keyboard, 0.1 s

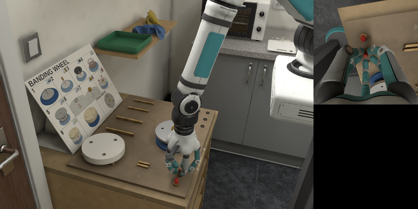R 90 669 735, 0 100 0, -16 0 99, 24, tips 0 -20 147, 19 -6 147, 12 17 147, -12 16 147, -19 -6 147. Base. Camera 1562, 1 51 86, 100 -2 0

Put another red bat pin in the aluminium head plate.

> f2 x10 thumb 0 1 0 index -1 0 0 middle 0 -1 0 ring 1 -1 0 little 1 0 0
